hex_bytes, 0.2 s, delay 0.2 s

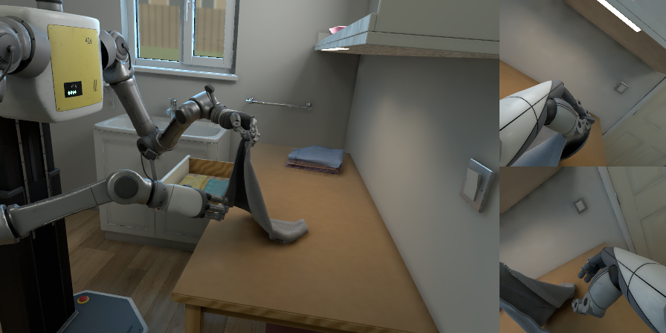R -65 382 802, 45 42 79, 87 0 -50, 43, tips 14 22 134, 25 80 136, 6 81 135, -12 81 131. L 21 252 982, 28 37 -88, -95 1 -30, 0, tips 17 -43 134, 26 -54 136, 3 -51 135, -12 -51 131. Base. Camera 1363, 3 33 94, 100 -8 0

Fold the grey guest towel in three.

7F67AA87F82781C7EF95E800800800800800800800800800800800800800800800800800800FFF800800800800800800800800800800800800800800800
